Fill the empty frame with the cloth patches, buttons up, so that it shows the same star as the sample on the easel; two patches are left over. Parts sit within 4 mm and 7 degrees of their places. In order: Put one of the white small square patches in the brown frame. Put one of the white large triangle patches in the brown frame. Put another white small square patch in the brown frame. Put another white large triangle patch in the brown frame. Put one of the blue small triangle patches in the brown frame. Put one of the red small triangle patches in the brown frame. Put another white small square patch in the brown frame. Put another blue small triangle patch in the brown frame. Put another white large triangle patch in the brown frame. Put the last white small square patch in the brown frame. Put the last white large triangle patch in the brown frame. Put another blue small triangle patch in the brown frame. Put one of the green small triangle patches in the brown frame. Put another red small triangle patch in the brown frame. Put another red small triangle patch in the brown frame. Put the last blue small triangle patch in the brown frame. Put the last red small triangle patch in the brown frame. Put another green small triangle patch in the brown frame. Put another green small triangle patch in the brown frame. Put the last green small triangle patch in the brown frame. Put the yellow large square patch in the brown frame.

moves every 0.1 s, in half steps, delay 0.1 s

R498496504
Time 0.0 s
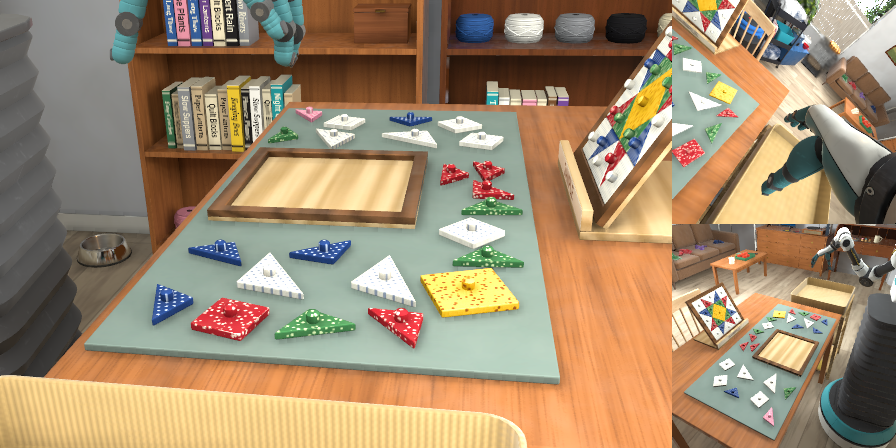C523 R477523389500600500600500496096t515488623i521606624m504606625r487607622l472604602e399533381

Rm500498500
Ri498500500m500481499r500489501l500498501
Ri496500500m500456485r500458494l502476507
Ri495500500m502444462r502436467l506446496
Rm502458456r503448447l507438468
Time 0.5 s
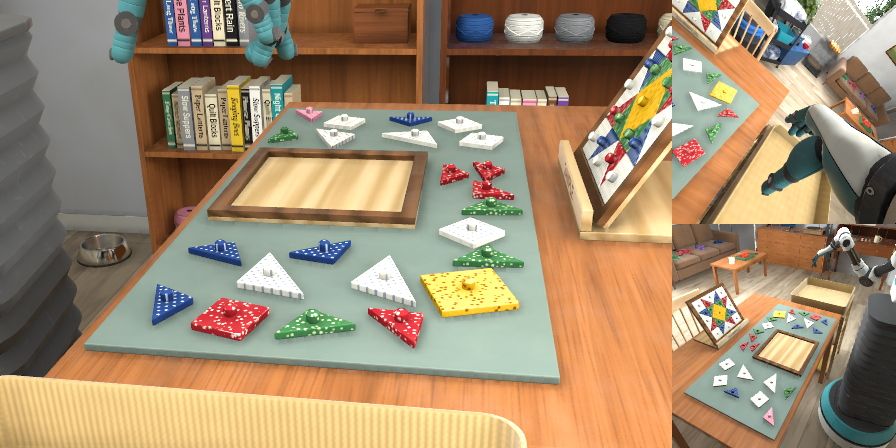C523 R477523389500600500600500496081t515488623i517606624m504562610r488564614l474578609e399533381

Ri498500500m502481468r502475456l504461454
Rl502488462
Rm500499493
Rm500500495r500501495l501501494
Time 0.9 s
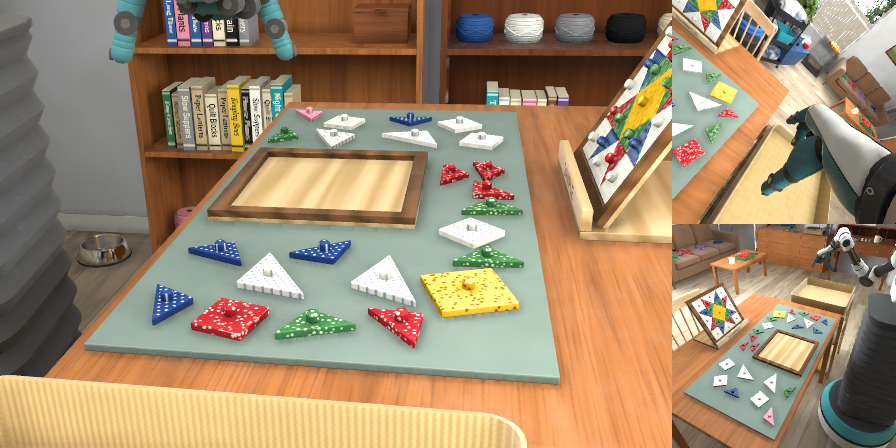C523 R477523389500600500600500496072t515488623i516605624m506543578r490539571l479539562e399533381

R502498505500498500500l500500498
R506506510501492498500
R515518519503484499500
R525532530504472497500
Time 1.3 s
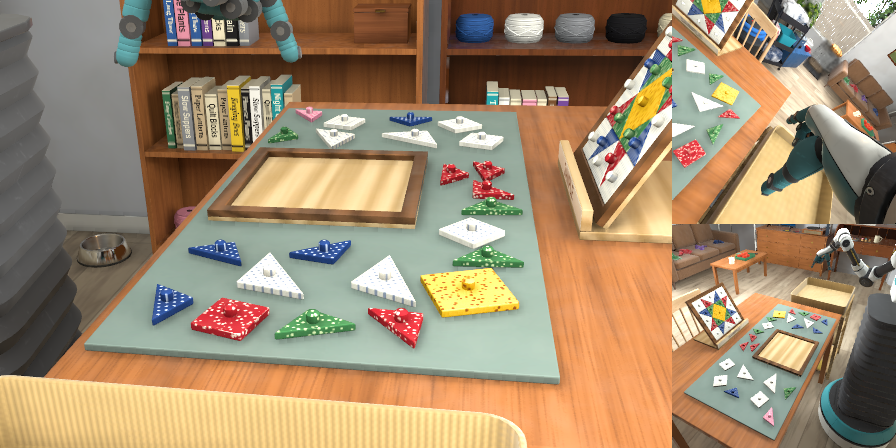C523 R479525391500600501600500502072t515488623i516605624m506544574r490540567l478539560e399534383

R538544544507462495500
R544554556510456489500
R548560565511452483500
R547564571511452479500
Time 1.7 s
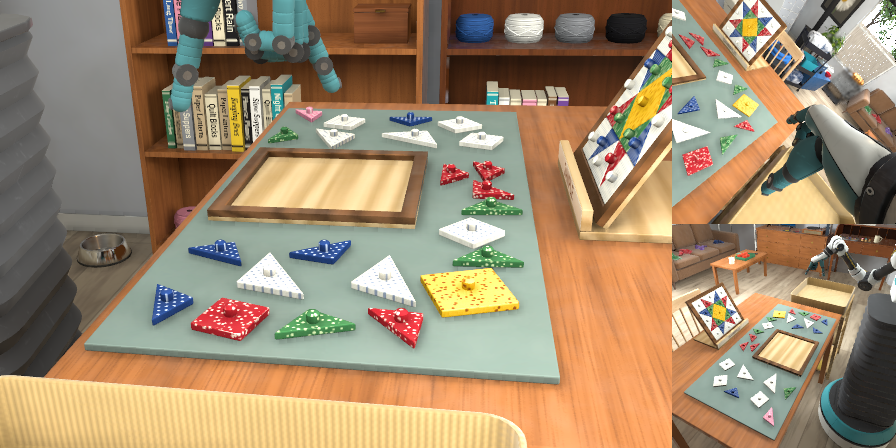C523 R488536401506600508595492531072t515488623i516605624m506544574r490540566l478539560e400539390

R547564575513454475500
R545562576514460471500
R542556573513466471500
R535550564512474472500
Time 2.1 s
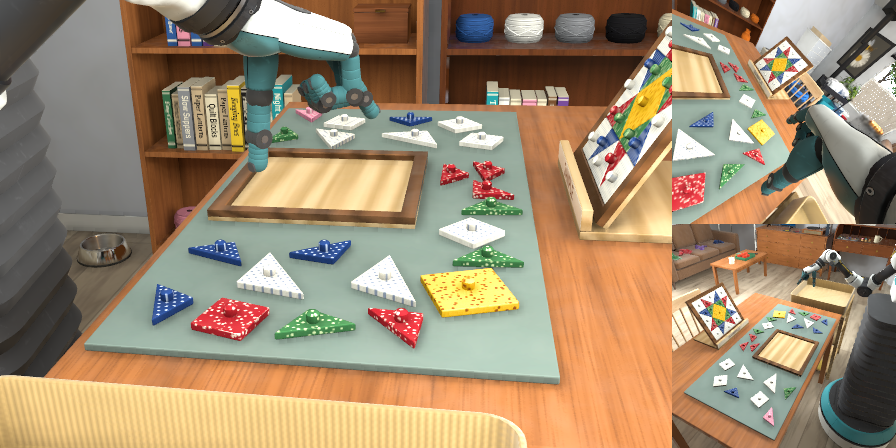C523 R498549417519596520578472556072t515488623i516605624m506544574r490540566l478539560e401545401

R529538555510482476500
R519530543508488479500
R512518530505492487500
R504508515502496492500
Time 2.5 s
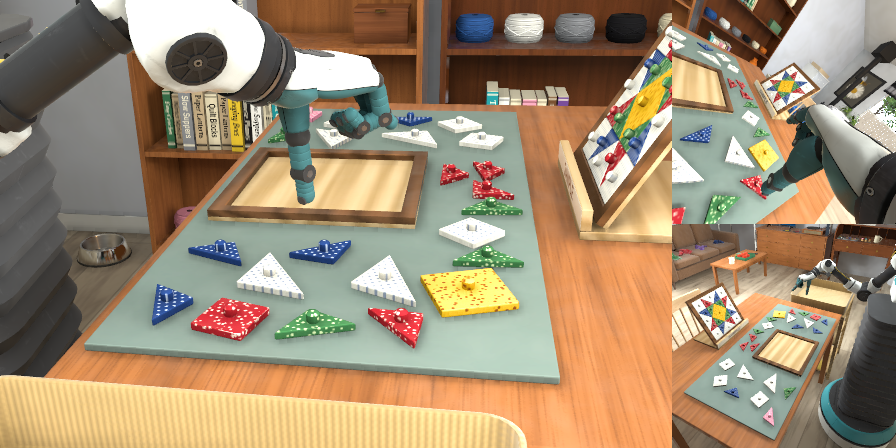C523 R503557426530591528568459561072t515488623i516605624m506544574r490540566l478539560e400548407

hold
hold
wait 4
R498494504
R497492505
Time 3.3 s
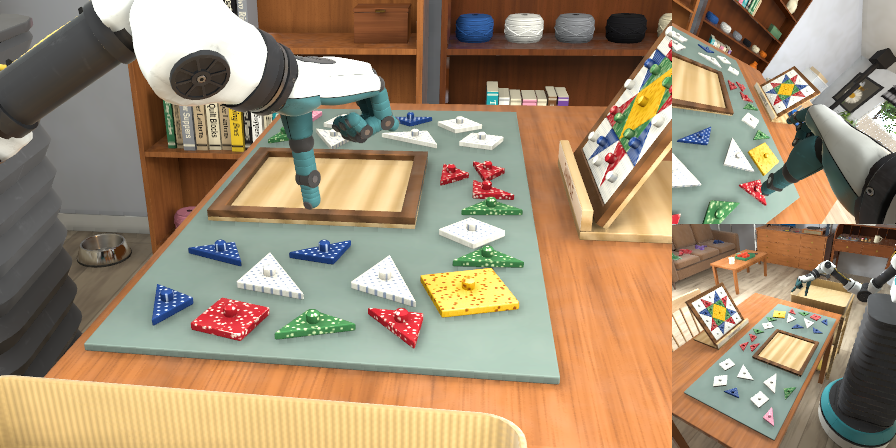C523 R504557426531591529567458561072t515488623i516605624m506544574r490540566l478539560e400548407

hold
hold
hold
B500501501
B502506503
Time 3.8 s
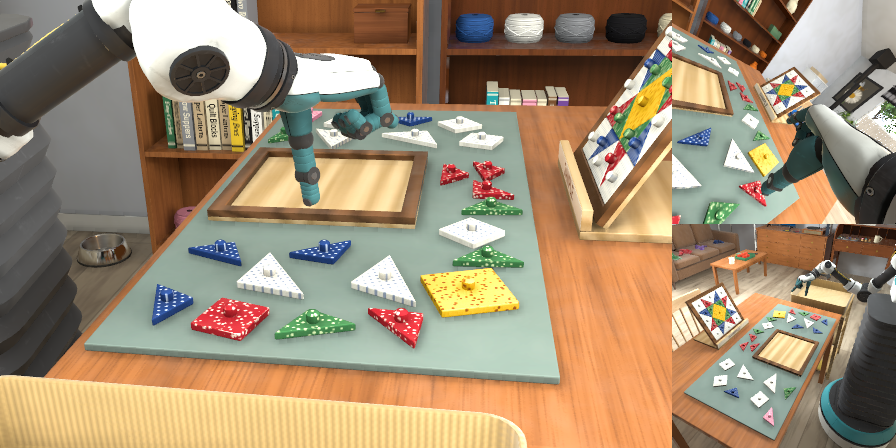C523 R503556427531591529567458561072t515488623i516605624m506544574r490540566l478539560e400548408

B505515508
B508524513
B511533518
B513541521
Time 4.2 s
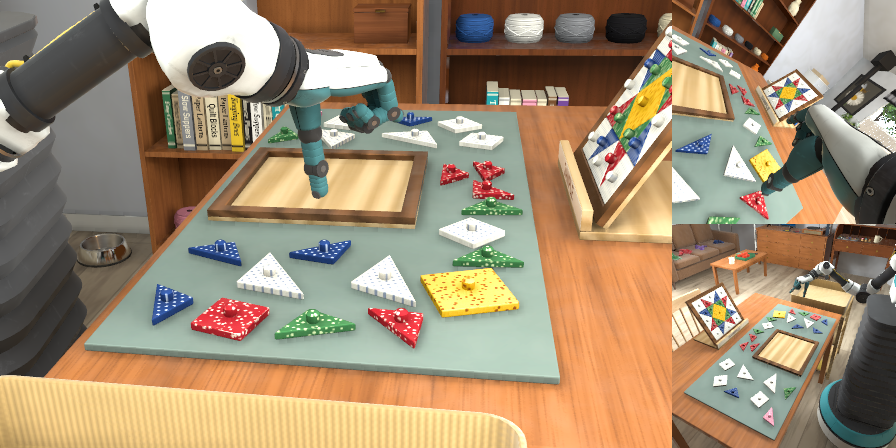C523 R507556437531590530565457563072t515488623i516605624m506544574r490540566l478539560e406549419

B515548525
B517554529
B518559532
B519565535
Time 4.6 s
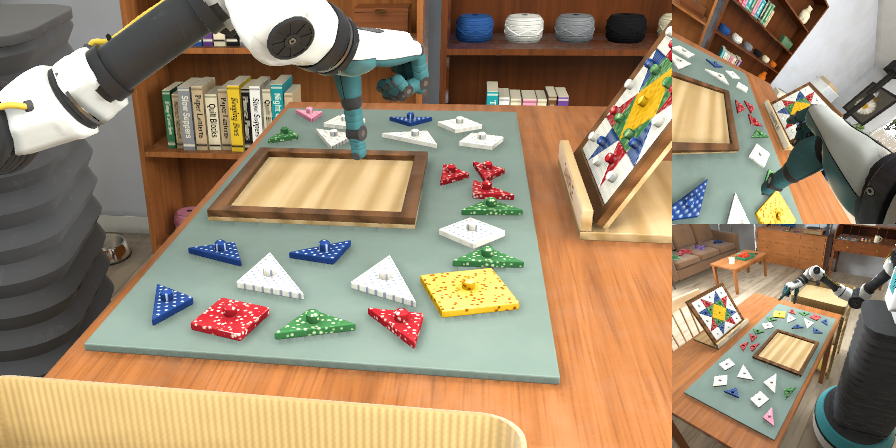C523 R517556470528591532560458568072t515488623i516605624m506544574r490540566l478539560e418549444

B520567536
R496496503 B521569536
B521570537
B520568536
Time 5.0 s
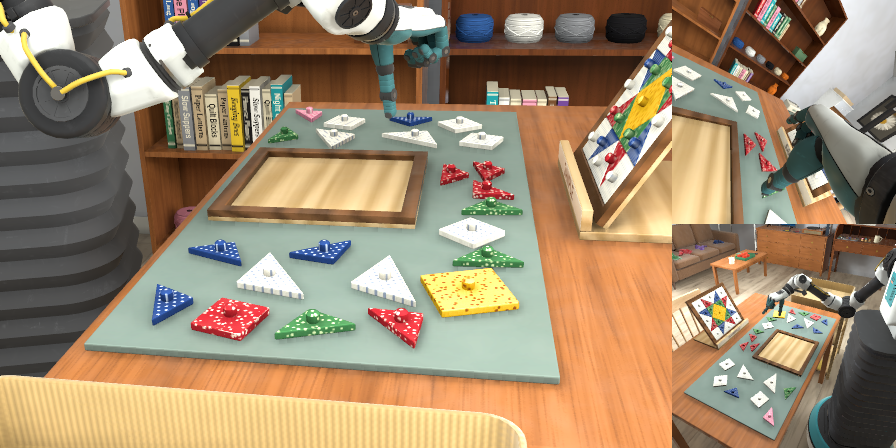C523 R527556514525591534552458574072t515488623i516605624m506544574r490540566l478539560e430549478

B520566535
B519563534
B518558531
B516551527
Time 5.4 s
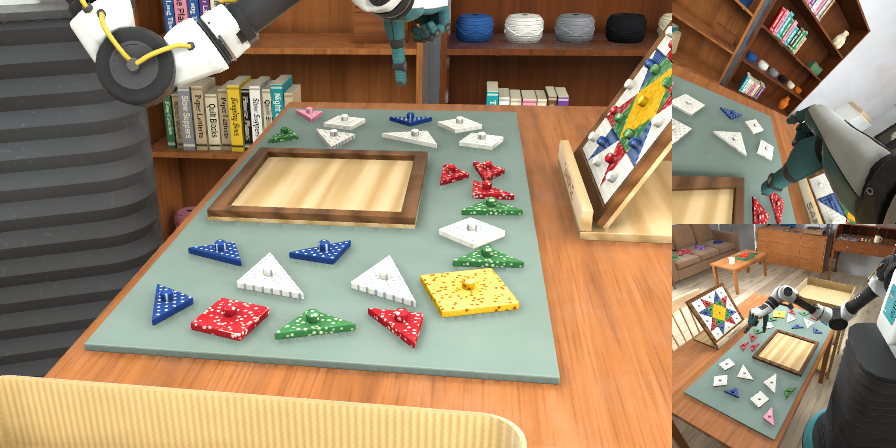C523 R531556558521591537545458579072t515488623i516605624m506544574r490540566l478539560e439548510

B514545524
B512538521
B509529516
B507521511
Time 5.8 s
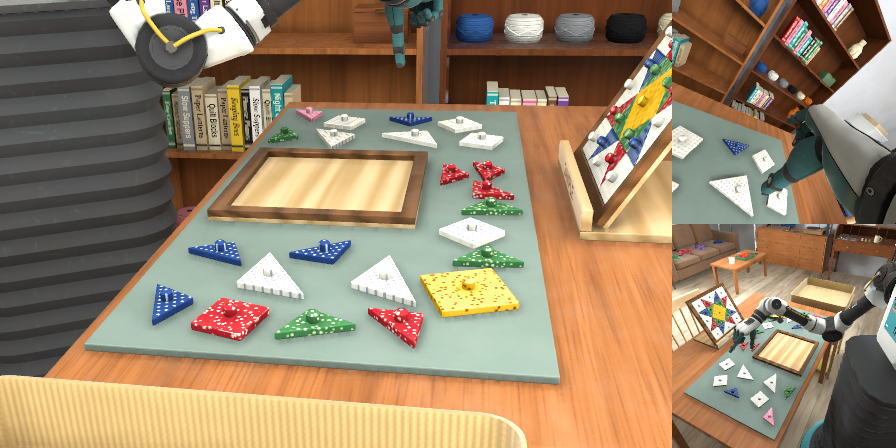C523 R531556586519591538539458582072t515488623i516605624m506544574r490540566l478539560e442548531

B504512506
hold
hold
hold
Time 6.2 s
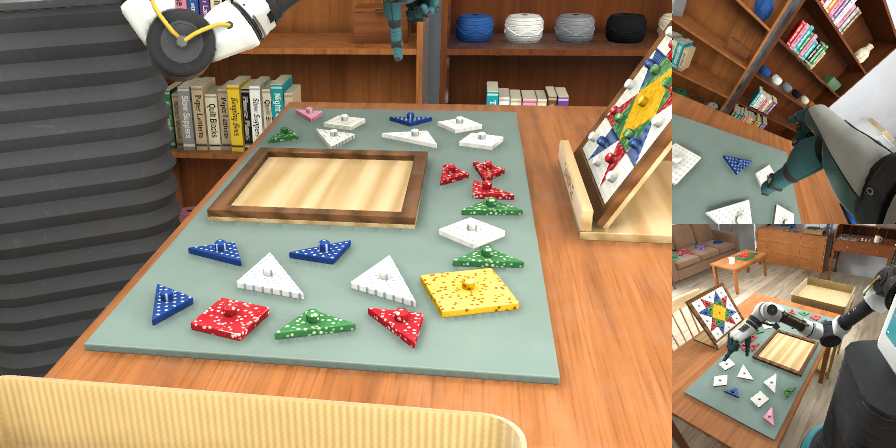C523 R531556593518591538538458582072t515488623i516605624m506544574r490540566l478539560e443548535

hold
hold
hold
hold
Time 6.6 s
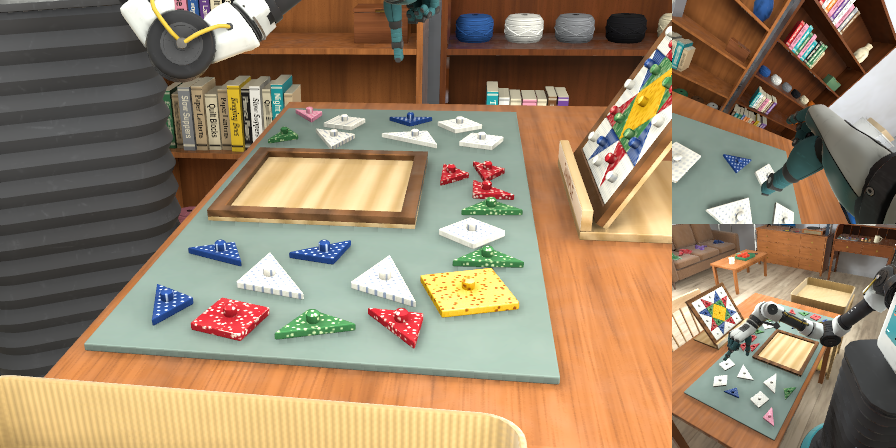C523 R531556593518591538538458582072t515488623i516605624m506544574r490540566l478539560e443549535

hold
hold
R501502503496502503500t500510501i500490501
R506506505493506505500t500512501i500489501
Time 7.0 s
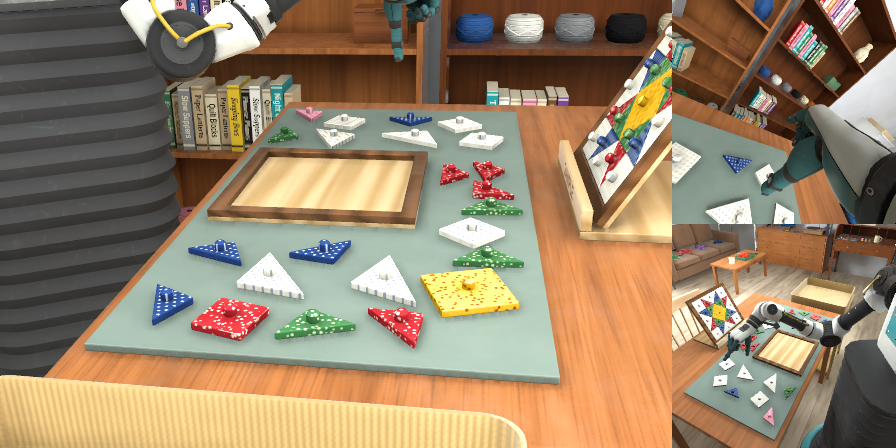C523 R531556593518591538538458582072t515488623i516605624m506544574r490540566l478539560e443548535

R512512508492508507500t500513501i500487501
R514518507491510509500t500510497i499487490
R518526505491514509500t500511491i500486486
R523530507493516510500t501513483i501489484
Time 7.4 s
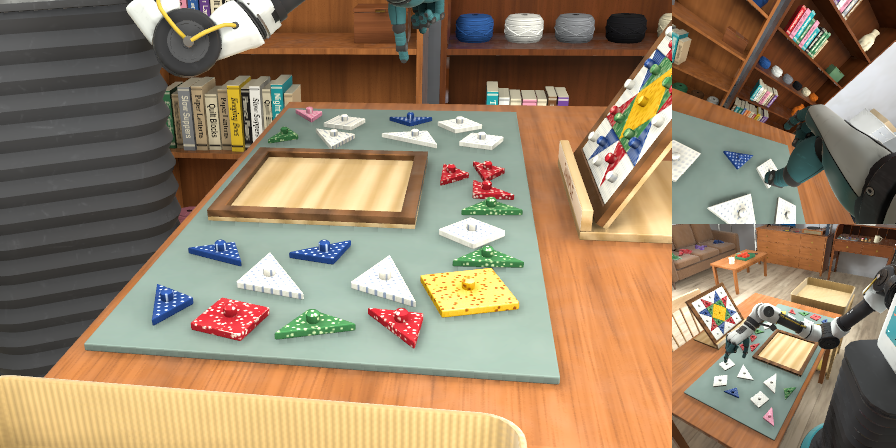C523 R534560594514594532546465582045t515504623i515585621m506544574r490540566l478539560e445548542

R523532507493518510500i501490490
R525532508491518509500t500511490i501490496
R525532508491518509500t500511496i501490499
R525532508492518507500t501511499i501495500
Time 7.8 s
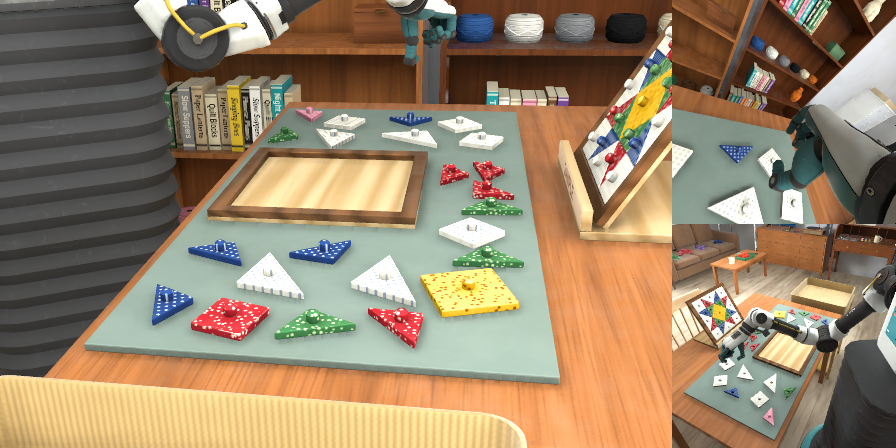C523 R540568595511596525558473577025t516518607i517572608m506544574r490540566l478539560e447547549

R523532507492520507500t501508500i500495500
R524532505490520506500t500499499i501496498m500500499r500500499l501500499
R523530507490518506500t500497500i500497500m501500500l501500500
R523530507490518506500t501500500m500500501
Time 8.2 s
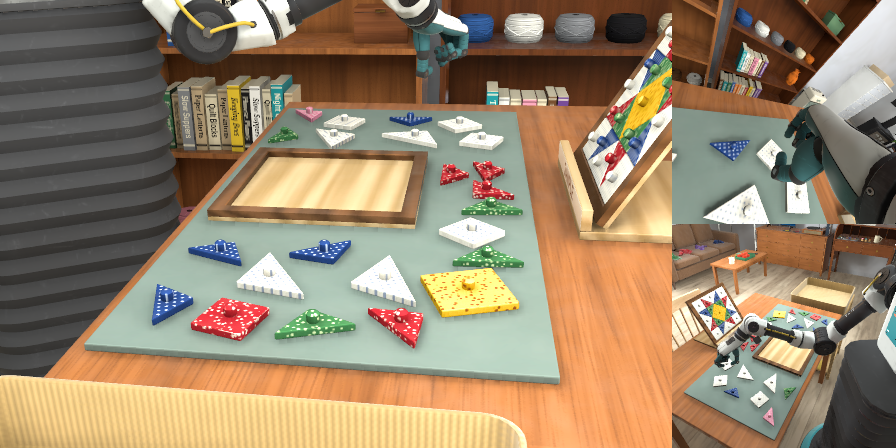C523 R545575596508598518569481570014t517526606i518566607m506543574r490540566l479539559e449545556

R523532507490518506500t501502500m500500501
R526532506490520506500t500504500
R525532508490520506500t500506498i501493497m500500498r500500499l500500499
R523532507491518504500t500502500i500500499m500501500r500500501l500500501
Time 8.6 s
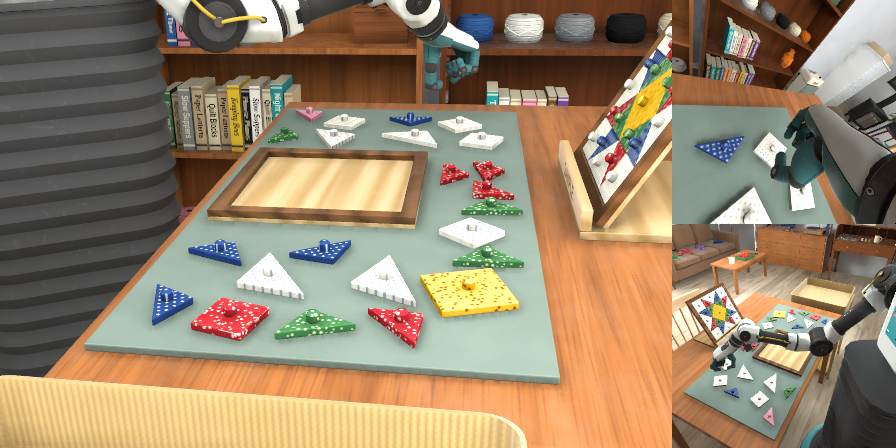C523 R551583597505599511579490561012t517527606i517565608m506543574r490540566l479539559e453540562

R521528508491516504500i500501500l500500501
R518522505489514504500m500500501r500500501l500500501
R513514505489512504500
R507510504489508504500
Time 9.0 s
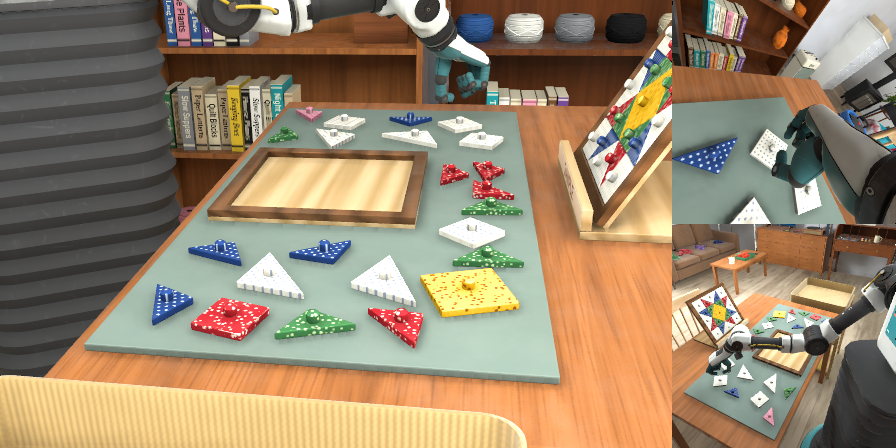C523 R555589597502600505585496553010t518529606i518565607m506544574r490540567l479539560e456536566

R503504504
hold
hold
hold
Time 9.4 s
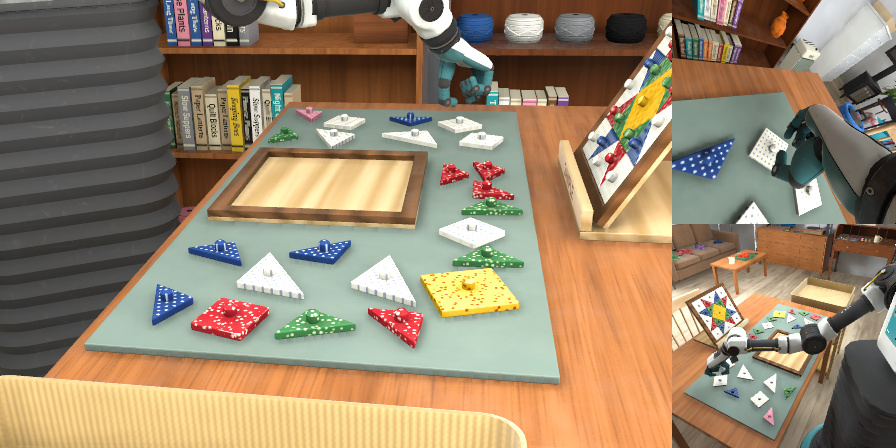C523 R556590598500600500586500550011t518529606i518565607m506543574r490540567l479539560e458534569

R498524504
R499552506
R498550504
R499528502
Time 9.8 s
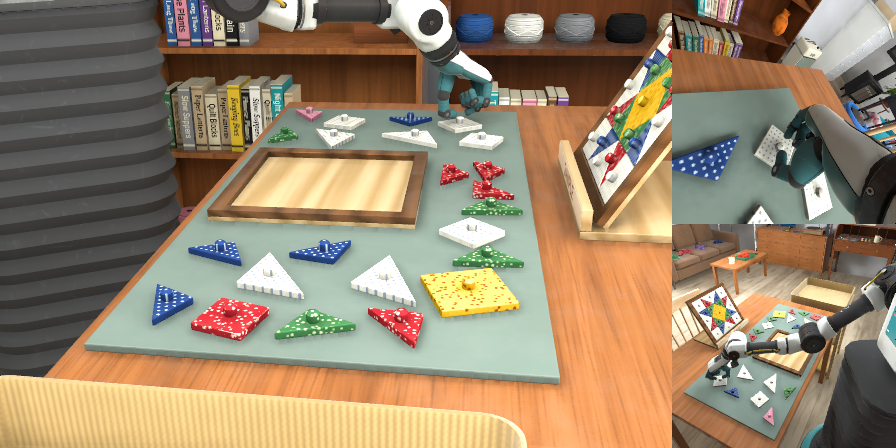C523 R556599598500600500586500550011t518529606i518565607m506543574r490540567l479539560e460531570

R497508501
hold
hold
R496500500i500501502
R496496500t500499501i499501502
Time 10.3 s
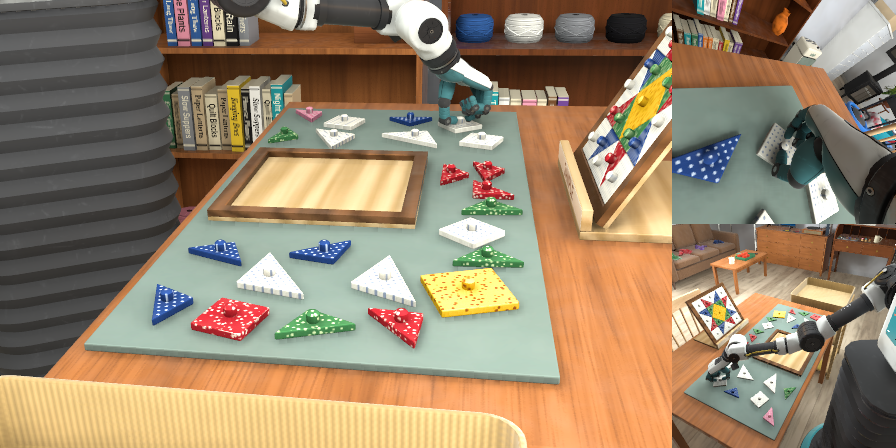C523 R557599598501600500586499550010t518529606i518564607m506543574r490540567l479539560e461530570

hold
Ri499502501
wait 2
Rt500505500i500496501
Ri501495500
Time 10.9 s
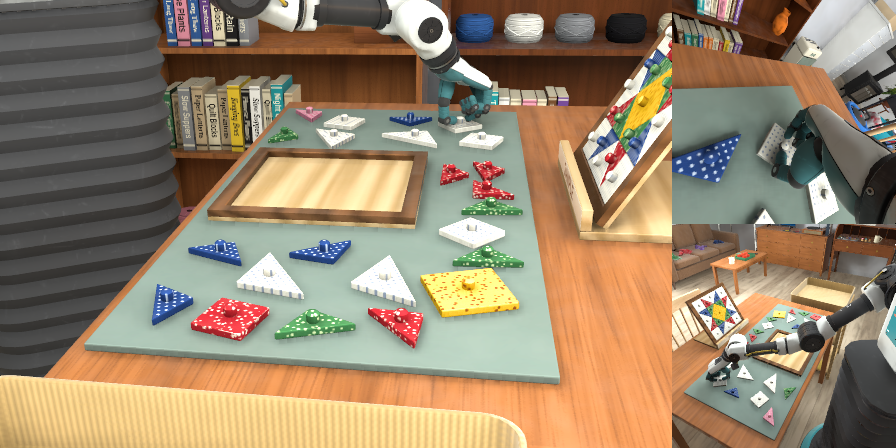C523 R556599598501600500586499550010t518529607i518565608m506543574r490540567l479539560e461531570

hold
R496498500t500498500i501495500
Ri500495500
Ri500495500
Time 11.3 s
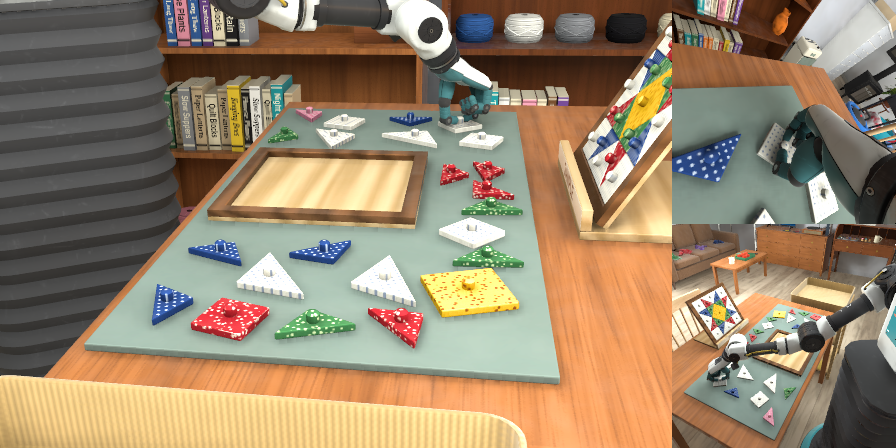C523 R556599598501600500586499550006t517530607i518558608m506543574r490540567l479539560e460531570

Rt500500499i499500500
Rt500503499i500499499m500500499r500500498l500500499
Rt500505498i500498498m500500497r500500497l501500497
hold
R497492501i501496499m500500497r500500497l501501497
R497484501m500500497r500500497l501500497
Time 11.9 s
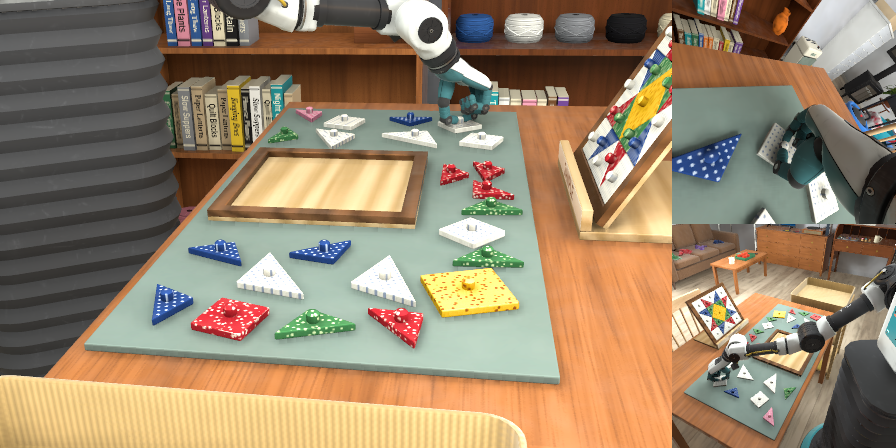C523 R556599598500600500586500550003t517533606i518558607m506543571r490540564l479539557e460531570

R497474501m500500497r500500497
R497464501m500500497r500500497l500500498
R493460492500502500500
R486458475500504500500m500500497r500501498l500501498
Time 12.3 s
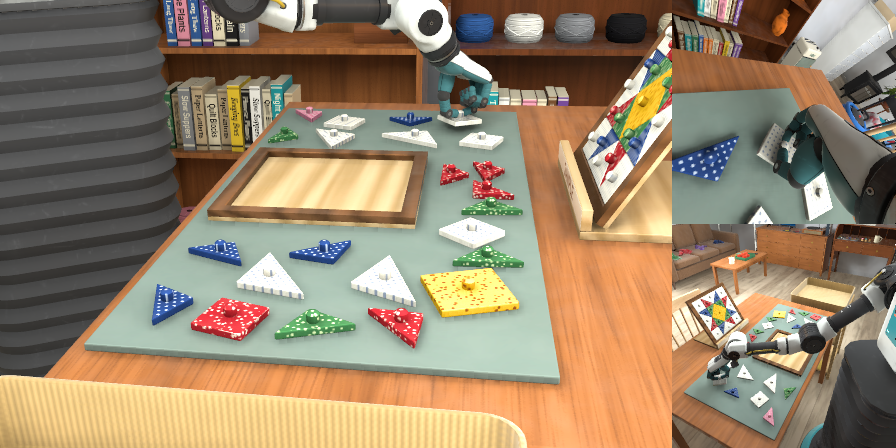C523 R556594598500600500586500550003t517533606i519557608m506544568r490540560l479539554e458534569

R476466450500508500500
R467482427500512500500
R459494408499516502500m500501499r500501499l500501499
R455498394499520502500
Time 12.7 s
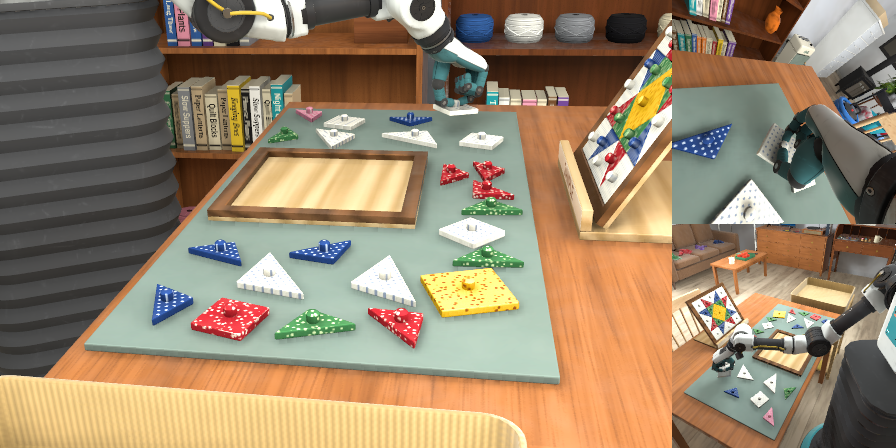C523 R551589586501600500590499544003t517533606i519557608m506544565r490540559l479540553e450543559

R449496387500522500500
R447498386500520500500i500495497r499501499
R448498385500520500500
R449498387500520500500
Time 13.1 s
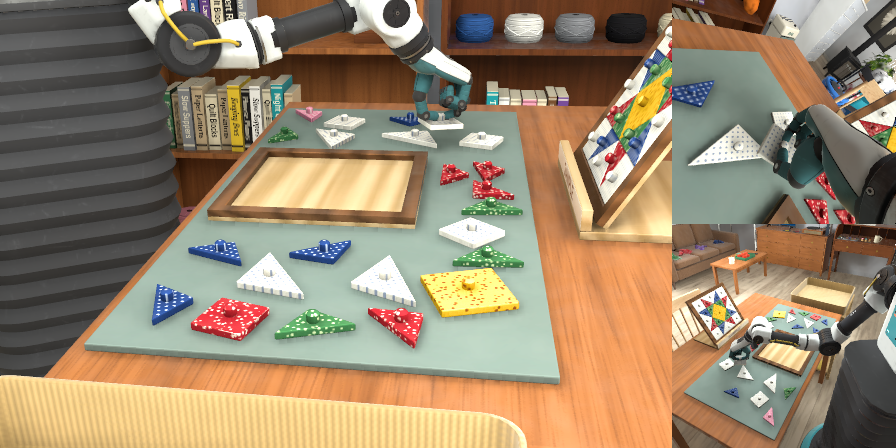C523 R542589566501600500595499532003t517533606i519557608m506544565r490541558l478541552e441550546

R448498385499522502500
R449496387499520502500
R448496385500520500500
R448496385500520500500
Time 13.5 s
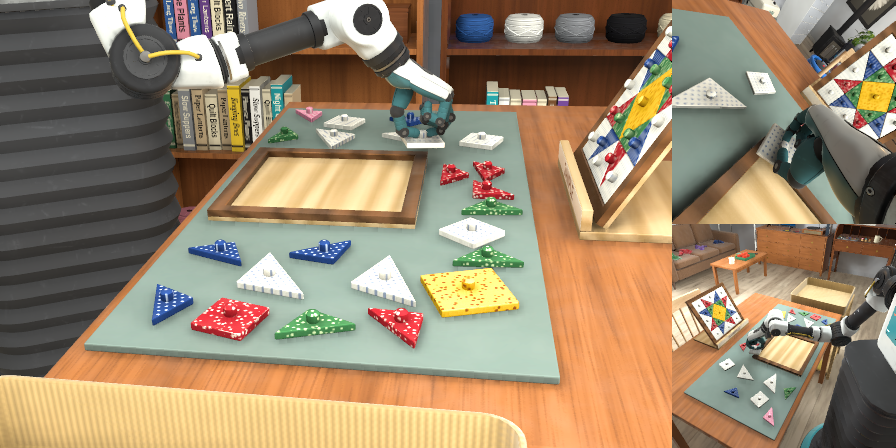C523 R531589539500600500599500516003t518533606i518557608m506544565r490542558l478541552e427550516

R448496385500522500500
R450496385500522500500
R452498391500520500500
R456498400500518500500
